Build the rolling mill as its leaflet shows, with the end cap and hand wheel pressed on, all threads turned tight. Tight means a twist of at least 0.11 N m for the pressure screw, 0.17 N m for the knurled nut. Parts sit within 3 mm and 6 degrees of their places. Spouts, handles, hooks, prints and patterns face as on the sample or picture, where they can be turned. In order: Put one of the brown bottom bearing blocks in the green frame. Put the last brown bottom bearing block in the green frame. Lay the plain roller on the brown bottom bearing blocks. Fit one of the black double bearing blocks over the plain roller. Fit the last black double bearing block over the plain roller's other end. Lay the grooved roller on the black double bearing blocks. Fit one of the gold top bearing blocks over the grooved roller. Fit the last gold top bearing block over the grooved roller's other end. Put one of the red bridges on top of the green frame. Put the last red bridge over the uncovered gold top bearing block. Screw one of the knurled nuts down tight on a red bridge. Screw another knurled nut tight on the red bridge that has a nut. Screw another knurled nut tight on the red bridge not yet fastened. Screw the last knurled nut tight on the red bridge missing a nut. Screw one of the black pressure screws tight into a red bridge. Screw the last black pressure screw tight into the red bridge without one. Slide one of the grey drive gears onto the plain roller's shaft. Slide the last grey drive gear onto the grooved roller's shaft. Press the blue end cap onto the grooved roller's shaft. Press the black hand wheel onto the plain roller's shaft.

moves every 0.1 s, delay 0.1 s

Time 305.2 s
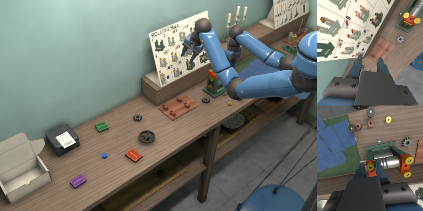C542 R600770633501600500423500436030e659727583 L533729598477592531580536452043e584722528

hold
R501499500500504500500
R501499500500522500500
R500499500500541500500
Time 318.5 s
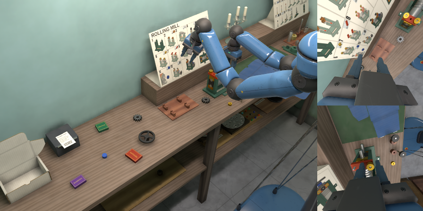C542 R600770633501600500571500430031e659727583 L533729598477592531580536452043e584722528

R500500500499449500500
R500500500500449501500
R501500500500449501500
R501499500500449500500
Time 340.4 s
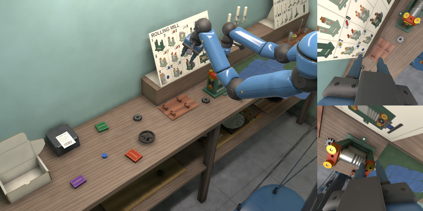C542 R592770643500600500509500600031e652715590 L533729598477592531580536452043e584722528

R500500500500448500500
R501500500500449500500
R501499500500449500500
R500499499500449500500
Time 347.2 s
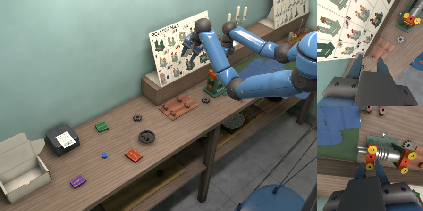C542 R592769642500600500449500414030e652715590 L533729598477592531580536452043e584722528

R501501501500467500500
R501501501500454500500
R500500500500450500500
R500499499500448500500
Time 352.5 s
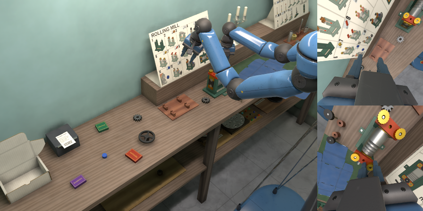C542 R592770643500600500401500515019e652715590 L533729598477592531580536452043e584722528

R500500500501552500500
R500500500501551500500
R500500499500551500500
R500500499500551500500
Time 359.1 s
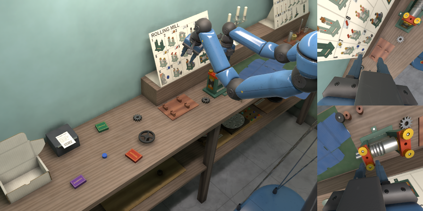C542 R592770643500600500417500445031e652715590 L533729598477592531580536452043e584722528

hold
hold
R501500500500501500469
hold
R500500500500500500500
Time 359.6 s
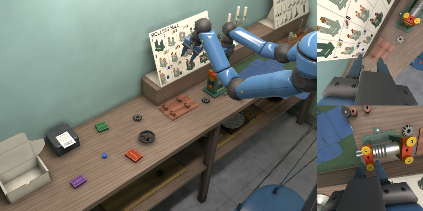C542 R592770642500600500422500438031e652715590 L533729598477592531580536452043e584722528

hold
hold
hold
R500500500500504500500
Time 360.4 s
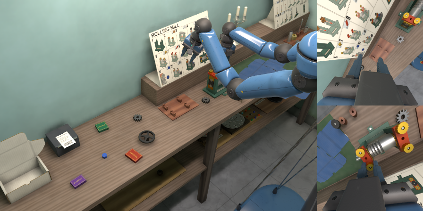C542 R592770643500600500403500476020e652715590 L533729598477592531580536452043e584722528

R500500500501552500500
R500500500501552500500
R500499500500551500500
R500499500500551500500
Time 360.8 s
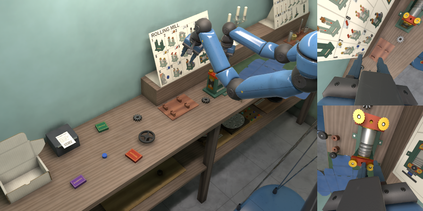C542 R592770643500600500415500552020e652715590 L533729598477592531580536452043e584722528

R500499500500551500500
R500499500500551500500
R500499500500551500500
R500499500500552500500
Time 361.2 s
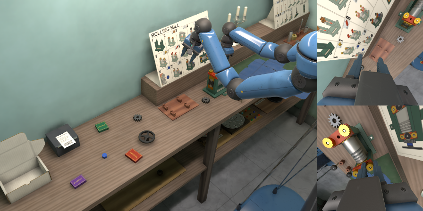C542 R592770643500600500476500597020e652715590 L533729598477592531580536452043e584722528

R500499500500552500500
R500499499500551500500
R500499499500551499500
R500499499500551499500
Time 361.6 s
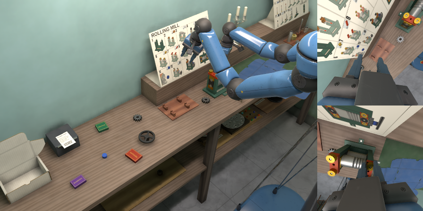C542 R592770643500600500552500585020e652716590 L533729598477592531580536452043e584722528

R500499499501551500500
R500499499501552500500
R500499499500552500500
R500499499500551500500
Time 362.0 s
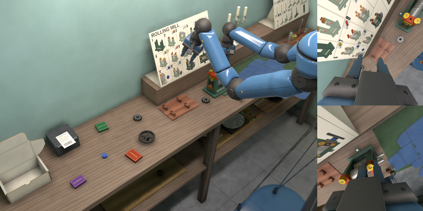C542 R592770643500600500597500523020e652716590 L533729598477592531580536452043e584722528

R500499499500551500500
R500499499500552500500
R500499499500551499500
R500499499500551499500
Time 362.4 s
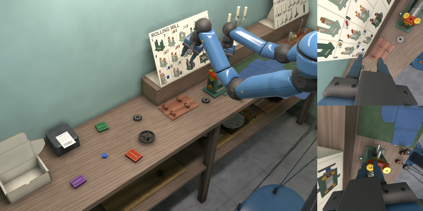C542 R592770643500600500585500447020e652716590 L533729598477592531580536452043e584722528

R500499499500552500500
R500499499500552500500
R500499499500551500500
R500499499500551500500
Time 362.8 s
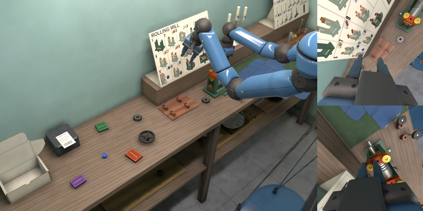C542 R592770643500600500522500402020e652716590 L533729598477592531580536452043e584722528

R500499499500552500500
R500499500500548500500
R500499500500529500500
R500499500500510500500
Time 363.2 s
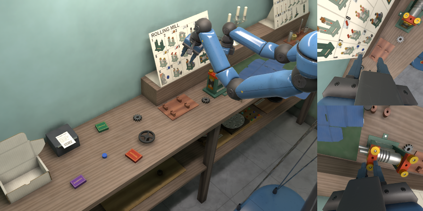C542 R592770643500600500452500412020e652716590 L533729598477592531580536452043e584722528

hold
hold
R499499500500500500510
hold
hold
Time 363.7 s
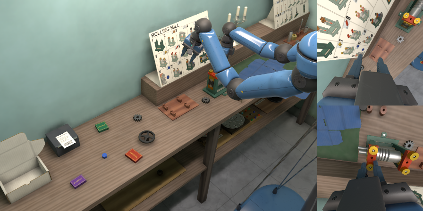C542 R592770643500600500448500414022e652715590 L533729598477592531580536452043e584722528

hold
R501500499500496499500
R501499499500478500500
R500499500500459500500
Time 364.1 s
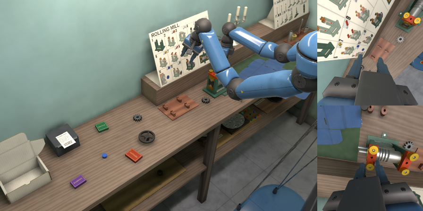C542 R592770643501600500455500411030e652715590 L533729598477592531580536452043e584722528

R501500500500450500500
R500500500500449500500
R500500500500449500500
R500499499500448500500
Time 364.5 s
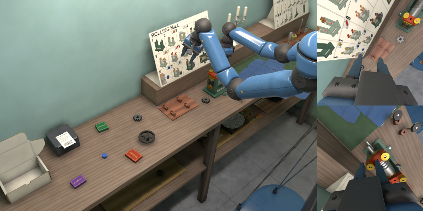C542 R592770643501600500528500404030e652715590 L533729598477592531580536452043e584722528

R501499499500448500500
R501500500499449500500
R501500500499449500500
R500499500500449500500
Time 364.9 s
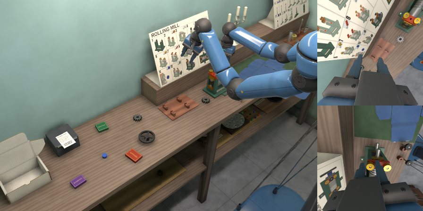C542 R592770643500600500588500452030e652715590 L533729598477592531580536452043e584722528

R500500500500449500500
R500500500500449500500
R500499500500449500500
R500499499500448500500
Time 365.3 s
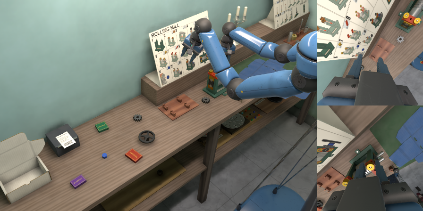C542 R592770643500600500596500529030e652715590 L533729598477592531580536452043e584722528

R500500499500448500500
R500500500500449500500
R501500500500449500500
R501499500500449500500
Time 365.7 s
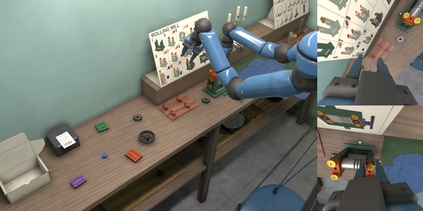C542 R592770643500600500547500588030e652715590 L533729598477592531580536452043e584722528

R500500500500449500500
R500500500500449500500
R500499499500448499500
R500499499500448500500
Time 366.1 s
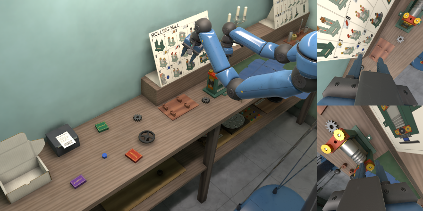C542 R592770643500600500470500596030e652716590 L533729598477592531580536452043e584722528

R500500500500449500500
R501500500500449500500
R500499500500449500500
R500500500500448500500
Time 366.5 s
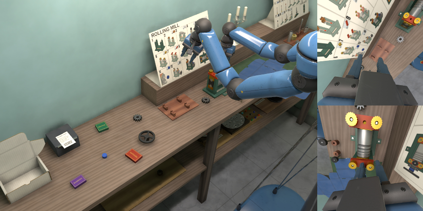C542 R592770643500600500411500546030e652716590 L533729598477592531580536452043e584722528

R500500500500448500500
R500499500500449500500
R500499500500449500500
R501500499500452500500
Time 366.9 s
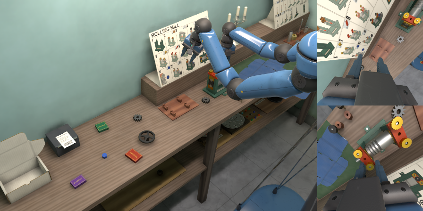C542 R592770643500600500405500469030e652715590 L533729598477592531580536452043e584722528

R501500499500471500500
R500500500500490500500
R500499500
hold
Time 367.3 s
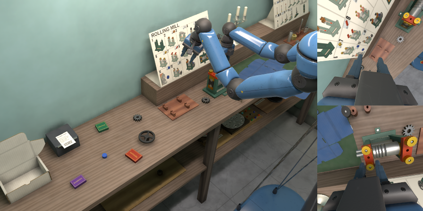C542 R592770643500600500422500437030e652716590 L533729598477592531580536452043e584722528

R500500500500501500493
hold
hold
hold
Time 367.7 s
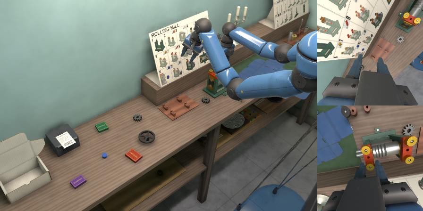C542 R592770643500600500422500438030e652715590 L533729598477592531580536452043e584722528

R500499499500500500493
R500499499500500500493
R500499499500500500493
hold
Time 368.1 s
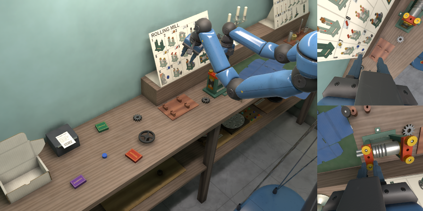C542 R592770643500600500422501438020e652716590 L533729598477592531580536452043e585722528

R500499499500503500493
R500499499500521500504
R500499499500539500500
R500499499500547500500
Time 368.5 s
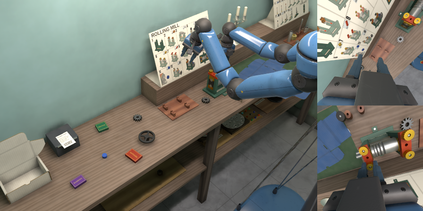C542 R592770643500600500410501457019e652715590 L533729598477592531580536452043e584722528

R500499499500549500500
R500499499500549500500
R500499499500549500500
R500499499500549500500
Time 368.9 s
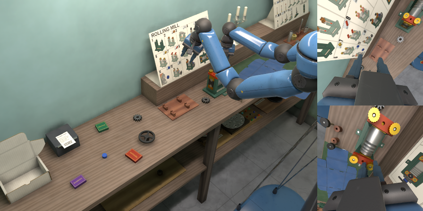C542 R592770643500600500404500529019e652715590 L533729598477592531580536452043e584722528

R500499499500549500500
R500499499500549500500
R500499499500549500500
R499499499501549500500
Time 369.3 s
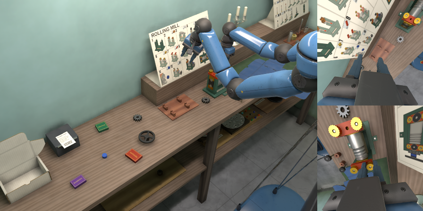C542 R592770643500600500450500587019e652715590 L533729598477592531580536452043e584722528

R499499499501550500500
R499499499500550500500
R499499500500549500500
R499499500500549500500
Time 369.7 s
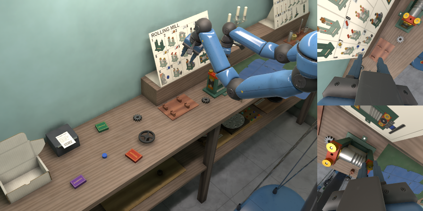C542 R592770643501600500524500597019e652715590 L534729598477592531580536452043e584722528

R500499500500549500500
R500499500500549500500
R499499500501549500500
R499499500501549500500
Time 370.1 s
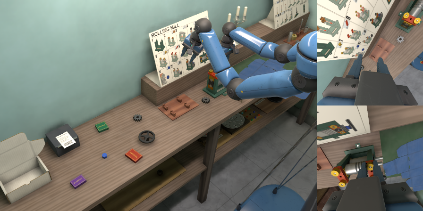C542 R592770643500600500584500554019e652715590 L533729598477592531580536452043e584722528

R500499500500546500500
R500499500500529500500
R500499500500511500504
hold
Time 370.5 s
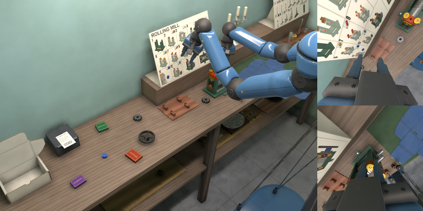C542 R592770643501600500600499505020e652715590 L533729598477592531580536452043e584722528

hold
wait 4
R500499499500515500500
R500499499500527500500
R500499499501520500500
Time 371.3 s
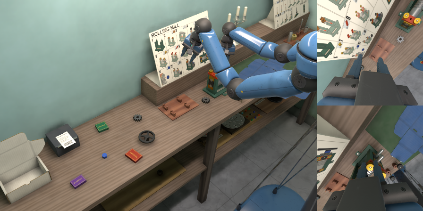C542 R592770643501600500600499496021e652715590 L533729598477592531580536452043e584722528

hold
R500499500500501500500
hold
hold
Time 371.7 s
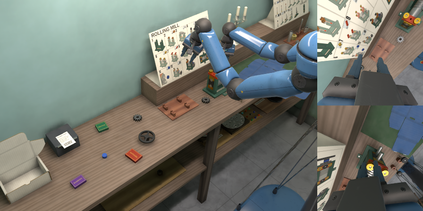C542 R592770643501600500598500478021e652716590 L533729598477592531580536452043e584722528

R500499500500500500527
hold
hold
hold
hold
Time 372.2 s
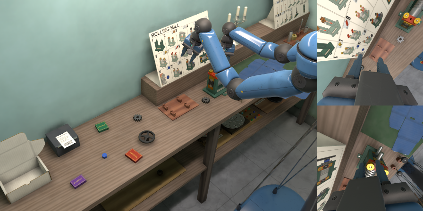C542 R592770643500600500598500478039e652715590 L533729598477592531580536452043e584722528

hold
hold
R500497499
R500493499
R501487498500498500500
